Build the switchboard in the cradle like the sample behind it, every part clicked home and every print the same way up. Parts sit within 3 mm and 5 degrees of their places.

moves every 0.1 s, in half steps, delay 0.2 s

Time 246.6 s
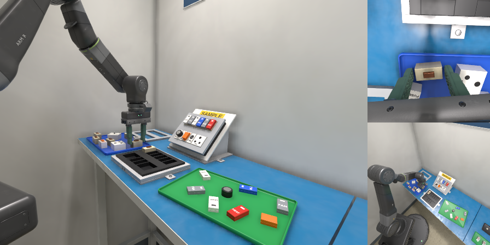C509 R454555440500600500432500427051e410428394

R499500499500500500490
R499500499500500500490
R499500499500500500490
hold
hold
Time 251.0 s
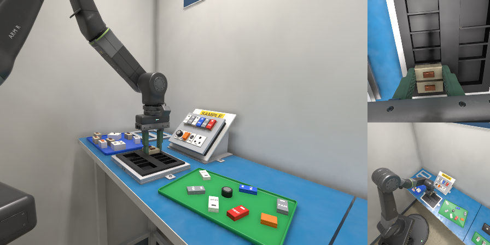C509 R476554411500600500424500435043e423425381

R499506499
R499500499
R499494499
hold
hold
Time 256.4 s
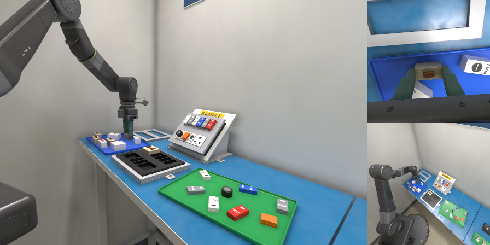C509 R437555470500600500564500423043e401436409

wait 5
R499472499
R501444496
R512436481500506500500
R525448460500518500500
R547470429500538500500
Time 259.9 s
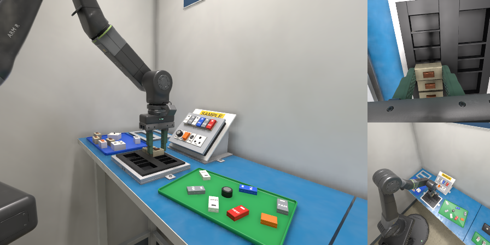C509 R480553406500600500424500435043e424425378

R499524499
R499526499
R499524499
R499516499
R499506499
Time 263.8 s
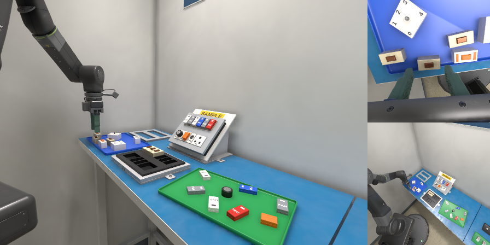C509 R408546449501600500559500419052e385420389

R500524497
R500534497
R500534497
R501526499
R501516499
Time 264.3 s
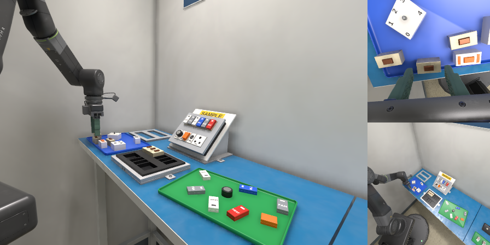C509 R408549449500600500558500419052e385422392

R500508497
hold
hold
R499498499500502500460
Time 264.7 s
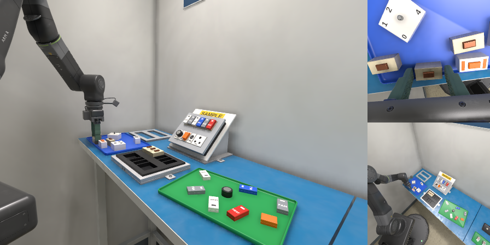C509 R408555449500600500558500419052e386424395

R499498499500502500460
R500498497500500500460
hold
R501500499
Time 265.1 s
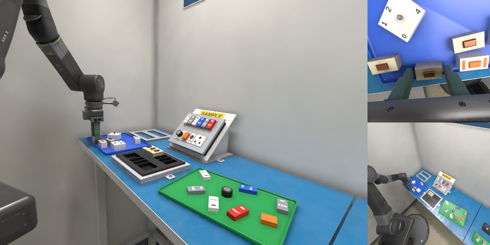C509 R408555449500600500558500418052e385424395

R501500499500500500490
R500500500500500500490
R499500499501500501490
hold
R500500497500500500500
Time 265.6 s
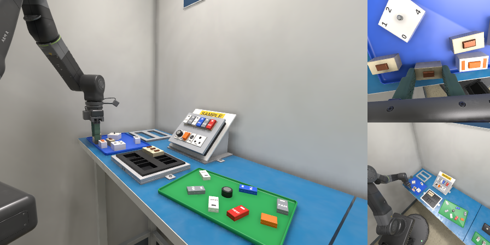C509 R408555449500600500558500419043e386424396

hold
hold
hold
R500472497
R503446497
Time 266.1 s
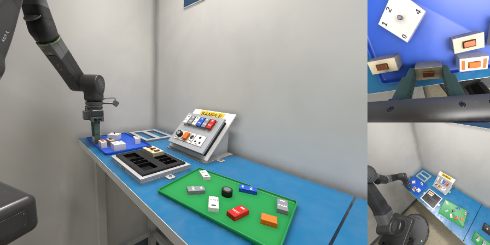C509 R408555449500600500558500419043e386424395

R516438488500506500500
R535448475500514500500
R568468456500530500500
R596486441500546500500
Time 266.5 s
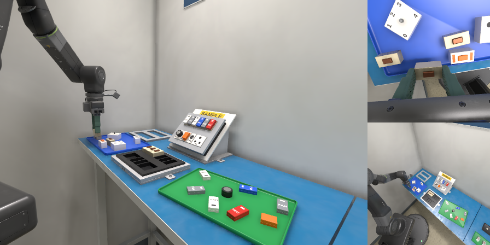C509 R410545447500600500555500417043e386420389

R609496431500556500500
R611498430500560500500
R609500431500562500500
R609500431499562499500
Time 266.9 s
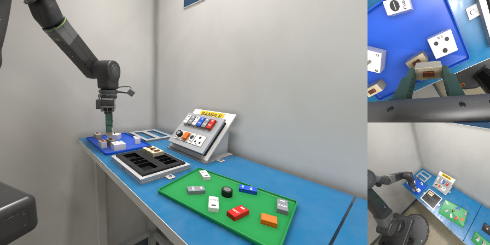C509 R431542434499600500524501403043e393417382

R611500430499562499500
R611498430500562497500
R608498430500562497500
R607500431499562499500
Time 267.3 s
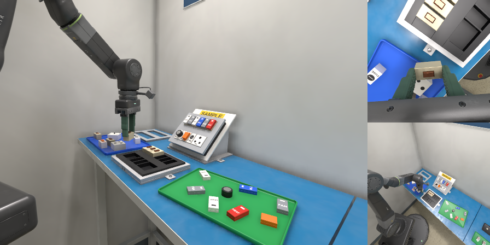C509 R454542420499600501477500403043e404417377

R600504436499560499500
R589508445499556499500
R564512458499544499500
R540516474499530499500
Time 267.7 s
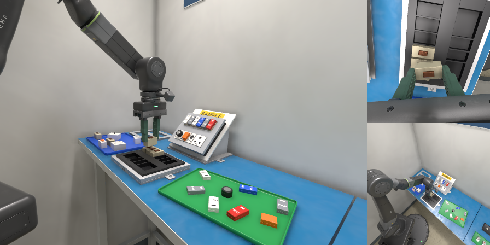C509 R476542406499600501437500422043e416420373

R516510488
R504502496500504500500
hold
R497500500
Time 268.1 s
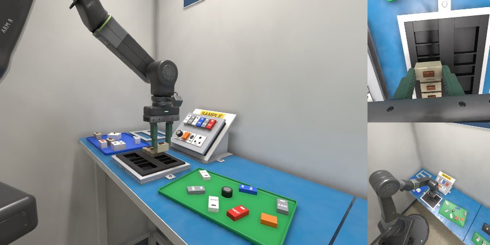C509 R484545401500600500424500435043e423422373

hold
hold
R494498500
hold
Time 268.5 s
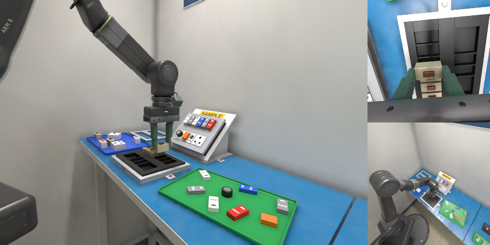C509 R484545401499600500424500435043e424423373

hold
hold
R499512499
R499524499
R499524499
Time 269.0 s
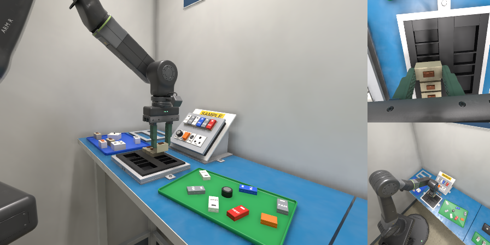C509 R484545401499600500424500435043e423422373

R499518499501500499500
R499518499
R499520499
R497522500
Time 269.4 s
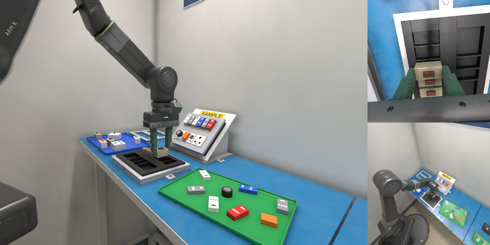C509 R484550401500600500424500435043e426424375

R497522500
R497522500
R499526499
hold
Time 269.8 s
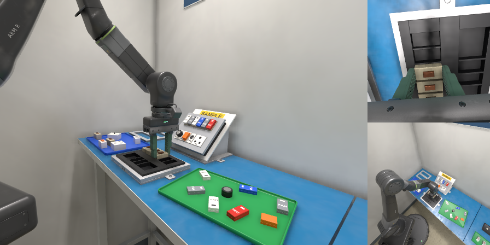C509 R484554401500600500424500435043e427426376

hold
R497516500
R497506500
R497500500
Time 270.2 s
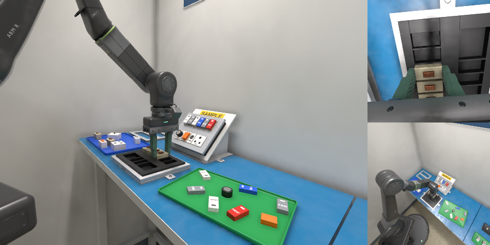C509 R484554401500600500424500435043e428426376

R497494500
hold
hold
R499496499
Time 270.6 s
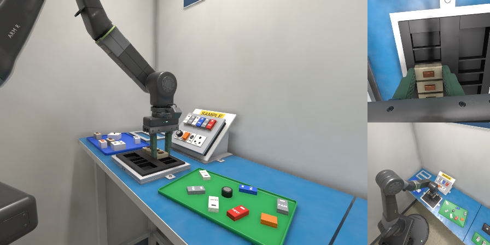C509 R484553401500600500424500435043e427426376

hold
hold
R499498499
R499500499500500500510
R499500499500500500509
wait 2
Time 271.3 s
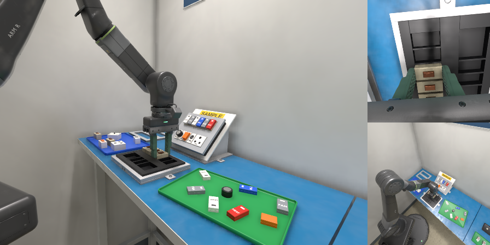C509 R484554401500600500424500435043e427426376

R497496500
R496476499
R492456503500498500500
R469456520500488500500
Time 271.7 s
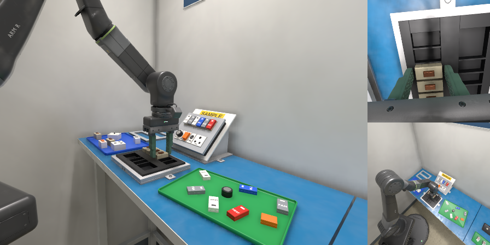C509 R484553401500600500424500435052e427426376

R444468541500476500500
R420482560500462500500
R405492571500452500500
R400500577500446500500
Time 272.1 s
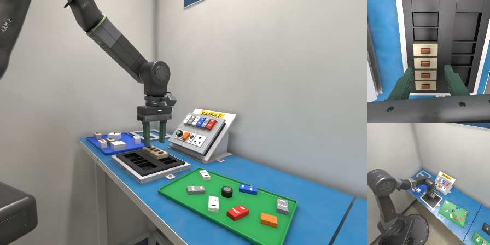C509 R478545406500600500430500429052e420421375

R400500577500446500500
R401500575501446501500
R401500575501446501500
R401500575501446501500
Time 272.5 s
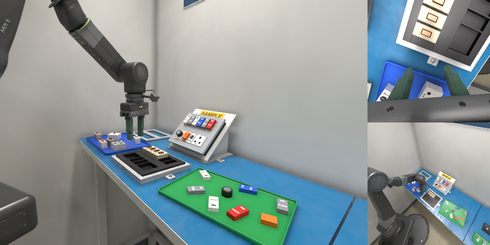C509 R455545424500600500466500406052e408419380

R400500577500448500500
R401500575500448500500
R401498575501446501500
R401498575501446501500
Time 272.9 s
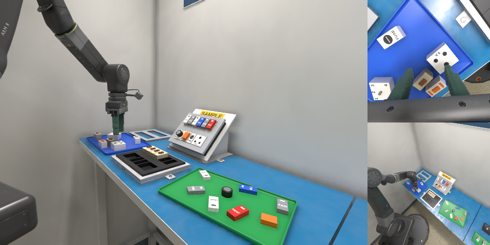C509 R434545441501600499506499400052e398420386

R402500574501446501500
R410502568501448501500
R423502560501450501500
R443504543500462500500
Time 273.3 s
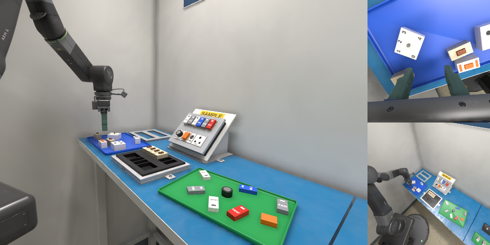C509 R413545457500600500545500411052e388422393

R462502528500476500500
R482500514
R495498503501498501500
hold
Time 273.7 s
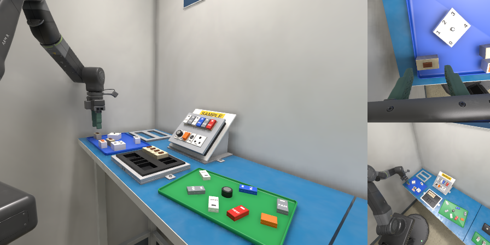C509 R401546466501600500565499424052e382426399

hold
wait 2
R503500497
R504498496
R504498496
